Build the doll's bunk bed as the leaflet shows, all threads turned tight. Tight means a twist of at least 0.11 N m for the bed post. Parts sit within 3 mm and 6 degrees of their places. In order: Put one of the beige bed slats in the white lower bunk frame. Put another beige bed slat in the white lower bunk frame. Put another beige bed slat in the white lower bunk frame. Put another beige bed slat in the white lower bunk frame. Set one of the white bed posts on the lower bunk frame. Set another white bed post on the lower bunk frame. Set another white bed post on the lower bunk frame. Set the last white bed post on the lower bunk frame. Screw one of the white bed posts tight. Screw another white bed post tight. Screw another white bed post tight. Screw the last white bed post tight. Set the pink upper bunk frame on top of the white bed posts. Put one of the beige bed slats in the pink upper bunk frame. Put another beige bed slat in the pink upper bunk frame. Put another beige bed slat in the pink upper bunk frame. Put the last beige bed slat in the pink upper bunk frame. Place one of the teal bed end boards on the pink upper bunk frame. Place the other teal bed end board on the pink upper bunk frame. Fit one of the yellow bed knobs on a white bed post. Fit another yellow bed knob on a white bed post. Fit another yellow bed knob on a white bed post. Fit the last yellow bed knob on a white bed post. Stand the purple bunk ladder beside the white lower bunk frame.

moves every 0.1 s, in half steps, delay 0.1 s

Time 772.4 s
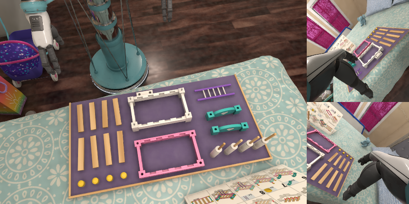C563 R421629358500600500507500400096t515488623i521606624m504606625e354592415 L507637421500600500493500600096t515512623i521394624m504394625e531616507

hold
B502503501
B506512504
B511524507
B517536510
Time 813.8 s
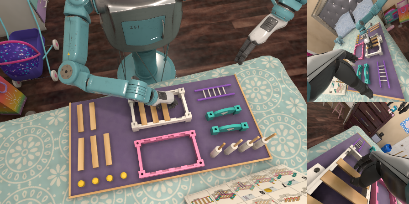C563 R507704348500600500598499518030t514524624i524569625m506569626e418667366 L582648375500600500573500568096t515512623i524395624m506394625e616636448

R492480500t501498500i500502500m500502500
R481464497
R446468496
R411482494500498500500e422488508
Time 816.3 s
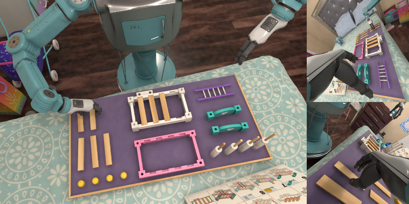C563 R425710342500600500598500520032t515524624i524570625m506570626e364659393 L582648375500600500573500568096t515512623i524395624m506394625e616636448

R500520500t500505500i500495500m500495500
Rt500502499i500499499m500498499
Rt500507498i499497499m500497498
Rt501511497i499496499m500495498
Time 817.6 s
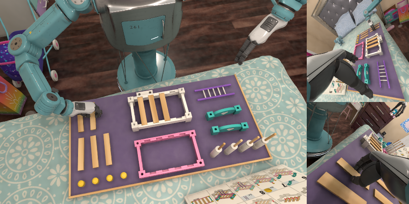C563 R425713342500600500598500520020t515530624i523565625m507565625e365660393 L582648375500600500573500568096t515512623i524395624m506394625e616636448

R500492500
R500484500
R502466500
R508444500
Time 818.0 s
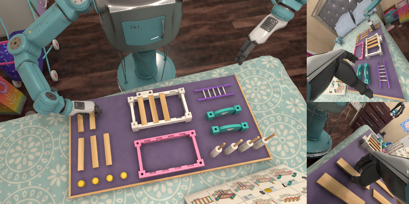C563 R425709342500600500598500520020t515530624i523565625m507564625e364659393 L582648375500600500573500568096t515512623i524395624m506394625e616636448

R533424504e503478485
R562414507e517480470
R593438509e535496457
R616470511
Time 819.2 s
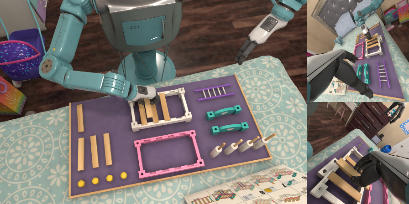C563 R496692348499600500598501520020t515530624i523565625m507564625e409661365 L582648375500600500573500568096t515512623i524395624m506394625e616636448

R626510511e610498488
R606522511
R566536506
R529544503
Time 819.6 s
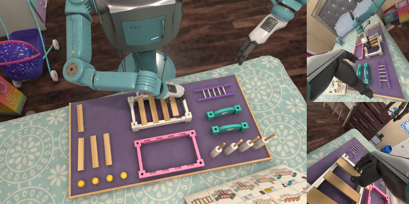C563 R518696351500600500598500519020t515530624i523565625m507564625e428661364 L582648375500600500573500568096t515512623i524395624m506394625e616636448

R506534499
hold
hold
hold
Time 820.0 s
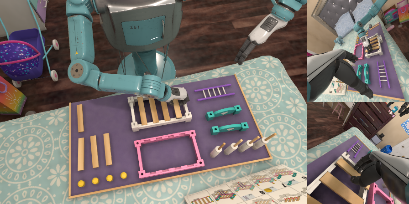C563 R519701351500600500598500519020t515530624i523565625m507564625e429664365 L582648375500600500573500568096t515512623i524395624m506394625e616636448

hold
R500502498502498500500
R500504498
R500506500
R500508500
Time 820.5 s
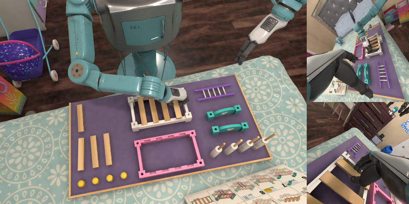C563 R519702350500600501598499520020t515530624i523565625m507564625e429664365 L582648375500600500573500568096t515512623i524395624m506394625e616636448

R500508500
R500506500
hold
Ri500495499m499496499
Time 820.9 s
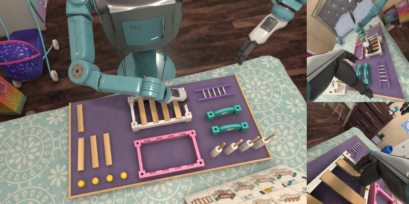C563 R519703350500600501598499519020t515530624i523565625m507564625e429665365 L582648375500600500573500568096t515512623i524395624m506394625e616636448

hold
hold
R498500500500498500500
R498500502
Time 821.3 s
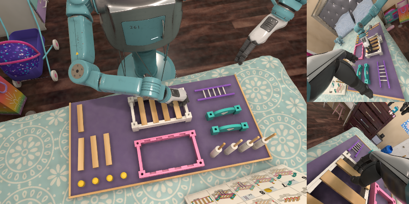C563 R519703351500600501598499520020t515530624i524565625m506565625e429665365 L582648375500600500573500568096t515512623i524395624m506394625e616636448

hold
R500502500
R500502500
hold
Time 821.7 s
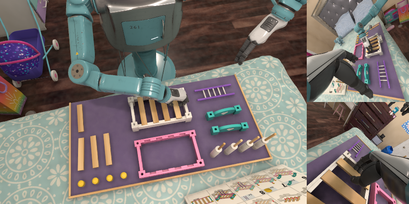C563 R519703351500600501598499520020t515530624i524565625m506565625e429665365 L582648375500600500573500568096t515512623i524395624m506394625e616636448

hold
R500504500
R500508500
R500508500
Rt501507499i499496499m500497499
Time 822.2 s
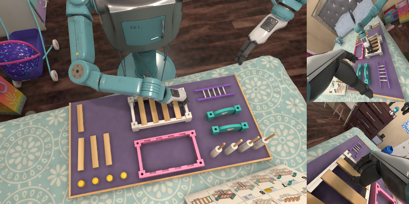C563 R519704351500600501598499520020t515530624i524565625m506565625e429665366 L582648375500600500573500568096t515512623i524395624m506394625e616636448

R500502500t500502500i500499500m500499500
Rt500499500i500501500m500501500
Ri500501500m500502500
Rt500498500i500502500m500502500
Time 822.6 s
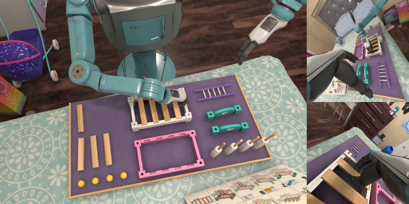C563 R519704351500600501598499520023t515528624i524566625m506566625e429665366 L582648375500600500573500568096t515512623i524395624m506394625e616636448

Rt500498500i500503500m500503500
Rt500497500i500503500m500503500
Rt500497500m500503500
R500496500t500497500i500502500 L499500496500498500500t500498501i500506501m500503500
R496478501 L491504475500492500500t500492501i500511501m500508500
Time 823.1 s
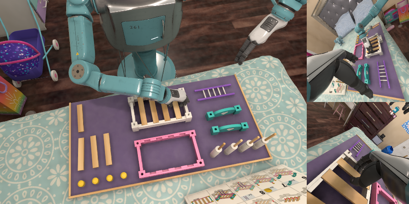C563 R519704351500600501598500520029t515525624i524569625m506570625e429665366 L582648375500600500573500568096t515512623i524395624m506394625e616636448

R486460499500502500500 L483510450500482500500t500488501i500514501m500512500
R452450495500508500500t500499500 L470518416500468500500t500487501i500512500m500512500
R417446493500514500500 L462522387500458500500i500511500m500512500
R393446492500516500500e396478499 L456524372500452500500t500495499i500511500m500512500
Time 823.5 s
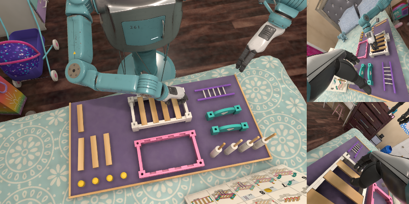C563 R512696350500600500599499516031t515524624i524570625m506570625e419662364 L577651362500600501560500580075t515499626i524411626m506407625e613638434

R384450491500518500500 L455524368498450500500t500497498i500511500m500512500
R382450492502520500500 L455524368498450498500t500492499i500511500m500512500
R380450492502520502500 L455526366498450498500t500489500i500505500m500512500e436490400
R380450490500518502500 L455526366498450498500t500489500i500505500m500505500
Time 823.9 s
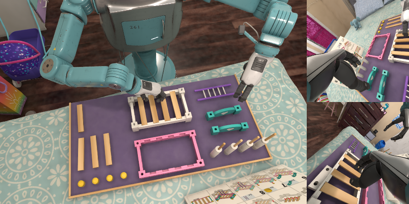C563 R487685349501600500600499503032t515524624i524570625m506570625e396657368 L568656334500600501528499596054t515492624i524424626m506422625e601638412

R380450492500518502500 L455524368498450498500t500489500m500504500
R380450492502520502500 L456526374498452498500t500495499i500506499m500503499
R380450492502520502500 L460526385498458498500t499500500i500501500m500502500
R380450492500520500500e416462561 L473530422496470499500t500497500
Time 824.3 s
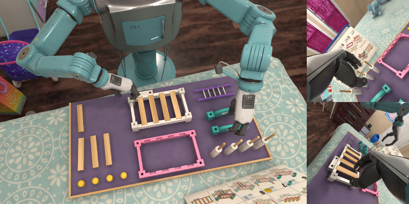C563 R462674347501600500599499488032t515524624i524570625m506570625e376651378 L558661307499600502493498600038t515481624i524429625m506428625e579635393

R382450490500518500500e424460563 L486532458496482499500t500491499i499503499m500503499
R384448491500518502500 L497524482t500498500i500499500m501500500
R384448491500520502500 Lt500499500m500499500
R386452491500520502500 Lt500502501
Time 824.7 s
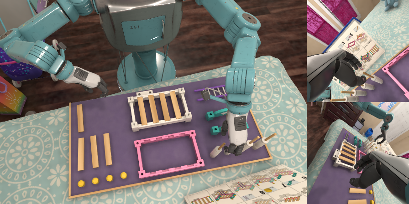C563 R437663345500600499597500474032t515524624i524570625m506570625e361643392 L555666298500600500481500598033t515477624i523429625m507429625e573636389

R397456493500516502500
R422466494500512500500
R446478496500510500500
R471490497
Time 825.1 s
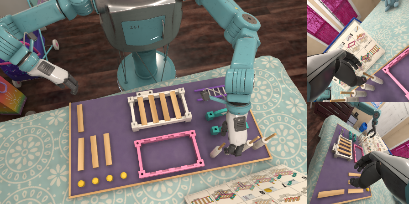C563 R417654344501600499593499464032t515524624i524570625m506570625e355639401 L555666298500600500482500598036t515478625i524428625m506427625e574636389

hold
hold
hold
L500518500
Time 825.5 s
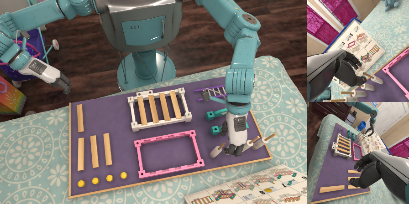C563 R415654344500600499593500462032t515524624i524570625m506570625e355639402 L555666298500600500482500598036t515478625i524428625m506427625e574636389

L502538498
L502560500
L500568500
L500576500
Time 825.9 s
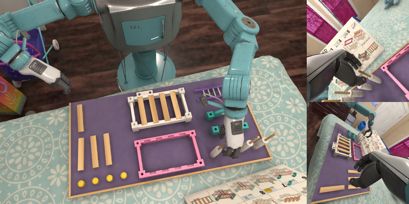C563 R415654344500600499593500462032t515524624i524570625m506570625e355639402 L555677298500600500482500598036t515478625i524428625m506427625e575642390

L500574500t500496500i500503500m500502500e502530502
L500560500t500494500i500509500m500508500
L500542500500500500500t500494500i500505500m500510500
L500524500t500494500i500506500m500505500
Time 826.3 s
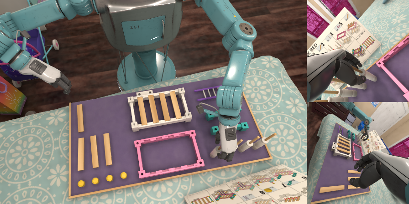C563 R415654344500600499593500462032t515524624i524570625m506570625e355639402 L555690298500600500482500598025t515474625i524434626m506434625e575648391

Lt500497500i500502500
Lt500493498i499505499m500502499
Lt501486496i499508498m500507498
Lt502479492i498511496m500510496
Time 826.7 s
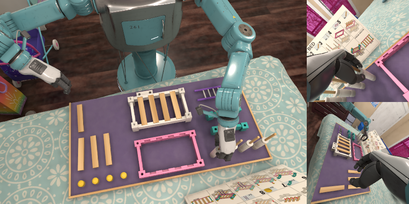C563 R415654344500600499593500462032t515524624i524570625m506570625e355639402 L555691298500600500482500598018t515469624i524436625m506436625e575648391

Li499512496
Lt502480493m499509496
hold
hold
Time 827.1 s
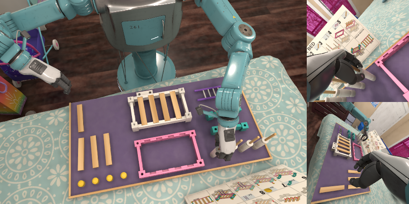C563 R415654344500600499593500462032t515524624i524570625m506570625e355639402 L555691298500600500482500598015t515468624i525437625m506438624e575648391

L500488500
L500476500
L500464500t502482494m500508497
L498460500
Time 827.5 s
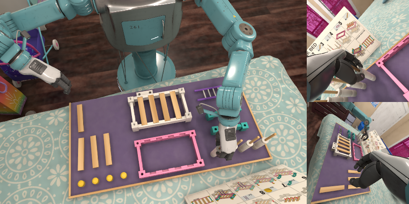C563 R415654344500600499593500462032t515524624i524570625m506570625e355639402 L555687298500600500482500598015t515468624i525437625m505438624e575646391

L487464505500506500500
L469470510500514500500
L439476522500530500500t502487496i498508498m501505498
L408482531500546500500
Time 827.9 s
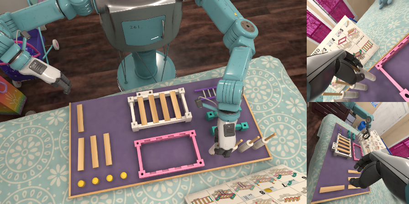C563 R415654344500600499593500462032t515524624i524570625m506570625e355639402 L548680300500600500493500600015t515468624i525437625m506438624e576644391

L387486539502556500500e496500499
L378484541502560500500t502485495i498510497m500507498e484500493
L374482542500562500500t502483494i497511496m500508497e475498488
L374484544500562502500t502481494i497512496e466498484
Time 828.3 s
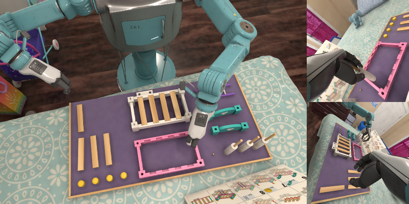C563 R415654344500600499593500462032t515524624i524570625m506570625e355639402 L523677309501600500536500593016t515468624i525437625m506438625e573645390

L376484544500562502500
L376484544502562502500t502482494
L376484544502562500500i498511497
L378482541500562500500t501488497i499508498m500505498
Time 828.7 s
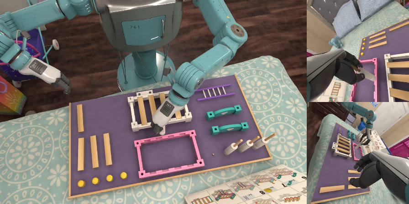C563 R415654344500600499593500462032t515524624i524570625m506570625e355639402 L497674319501600500574499568016t515468624i524437625m507438625e561644385

L387484539500556502500
L403490535500548502500
L435506522500532500500t502487496i498508497
L465522511500518500500t501489497i498507498m499504499e479498498
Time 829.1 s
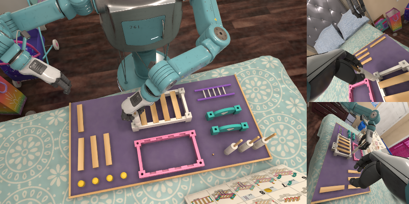C563 R414654344500600499593500462032t515524624i524570625m506570625e355639402 L476672326500600500592500538016t515469624i525437625m507438625e547643383

L489520504
hold
Lt502489497m500504498
hold
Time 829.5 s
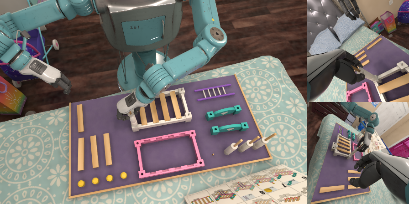C563 R415654344500600499593500462032t515524624i524570625m506570625e355639401 L475674327500600500594500535016t515469624i524437626m506438625e546643382

hold
L500502498498500502500
L502504498499500504500
hold
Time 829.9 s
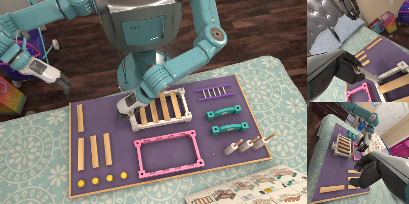C563 R415654344500600499593500462032t515524624i524570625m506570625e355639401 L475675326499600500593501535016t516469624i524437626m506438625e547644383

hold
hold
L498500500502500502500
L498500500504500501500
hold
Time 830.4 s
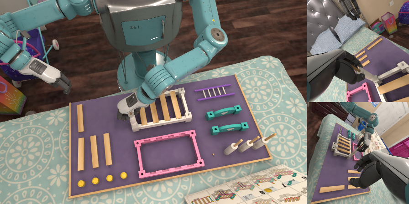C563 R415654344500600499593500462032t515524624i524570625m506570625e355639401 L475675326498600501593502535016t516469624i524437626m506438625e547644383

L500500500502500500500
hold
hold
hold
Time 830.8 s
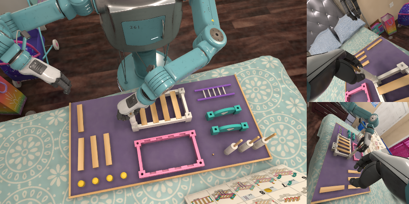C563 R415654344500600499593500462032t515524624i524570625m506570625e355639401 L475675327498600502593501536016t516469624i524437626m506438625e546644383

L500504500
L500510500
L502512500
L502512500
L500510500
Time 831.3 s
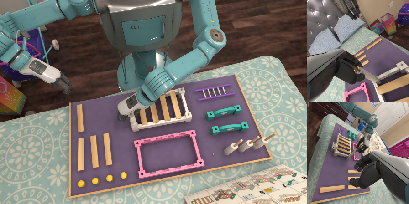C563 R415654344500600499593500462032t515524624i524570625m506570625e355639401 L475677326498600502593501535016t516469624i524437626m506438625e547645383

L500506500
L500502500
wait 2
Lt500495499i499504499m500502500
Lt500500501i500501500m500500501
Lt500501500i500499500m500499500
Lt500501500i500498500m500498500
Lt500502499i500497500m500498499
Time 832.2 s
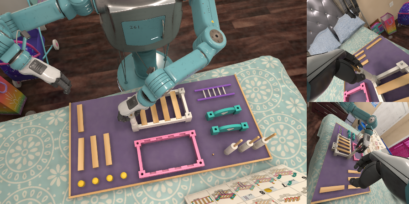C563 R415654344500600499593500462032t515524624i524570625m506570625e355639401 L475678326498600502593501535019t515471625i524436626m506437625e547645383

L500496500t500499500i500501500m500501500
L500476500t500504500i500496500m500496500
L500450500t500507500i500493500m500492500
L500416500e497430496
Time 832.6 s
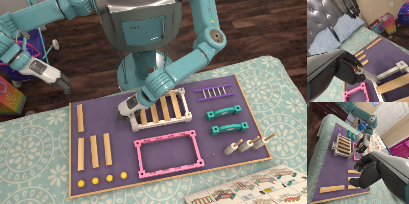C563 R415654344500600499593500462032t515524624i524570625m506570625e355639401 L475675326498600502593501536023t515472625i524433626m506434625e546643382

L500394500t500505500e496398501
L511388496500494500500e497402507
L527404493500488500500m501500501e506430509
L562440484500474500500e540462509
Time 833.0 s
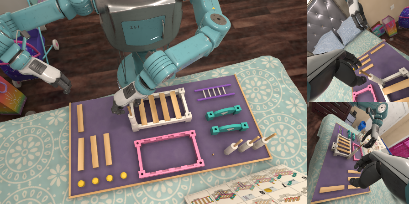C563 R415654344500600499593500462032t515524624i524570625m506570625e355639402 L476653326498600502592501538036t515478625i524427626m506427625e546624383

L595474476500462498500e572484513
L618494470500452498500e587494518
L626498468500446500500e588500524
L628500466500446500500
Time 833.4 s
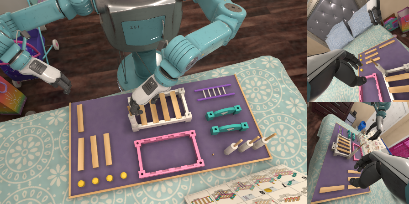C563 R415654344500600499593500462032t515524624i524570625m506570625e355639402 L497648321498600501577501564036t515479625i524427626m507428626e563622387

L628502466500446498500
L628500466500446498500
L630500465500446498500
L630500465500446498500
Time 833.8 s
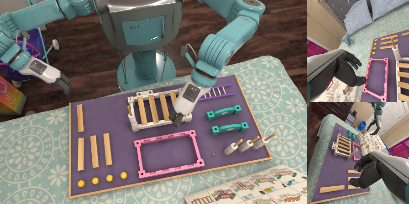C563 R415654344500600499593500462032t515524624i524570625m506570625e355639402 L525648313498600500546501589036t515479625i524427626m507428626e576622392

L628500466500446498500e525488516
L628500466500446498500e517486513
L626500468500446498500
L613510471502452498500
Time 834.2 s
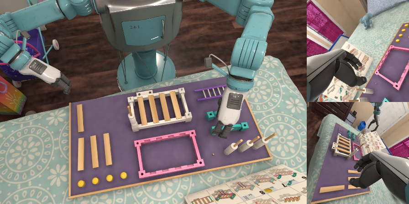C563 R415654344500600499593500462032t515524624i524570625m506570625e355639402 L553648305499600500507500600036t515479625i524427626m507428626e580620395

L595526474502460498500
L558556483500474498500
L525580493500488498500
L508578499
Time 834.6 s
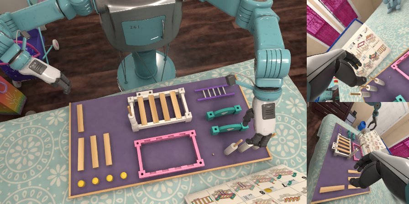C563 R415654344500600499593500462032t515524624i524570625m506570625e355639402 L570656301500600500482499598036t515479625i524427626m507428626e580625394

L502560500
L498532500
hold
hold
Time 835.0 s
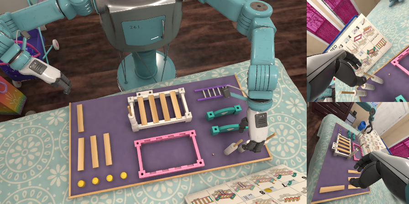C563 R415654344500600499593500462032t515524624i524570625m506570625e355639402 L570666301500600501481500598036t515479625i524427626m507428626e582629395

L500518500e505502503
L500538500e507510505
L500556500498500500500
L500568500
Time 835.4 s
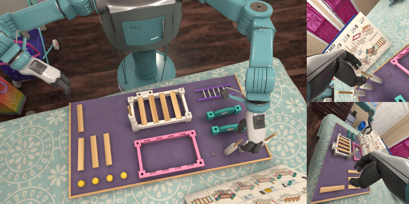C563 R415654344500600499593500462032t515524624i524570625m506570625e355639402 L570672301500600500481500598036t515479625i524427626m507428626e584631395

L500576500
L500574500t500496500i499505500m500504500
L500560500t500494500i499507500m500506500
L500544500i500507500
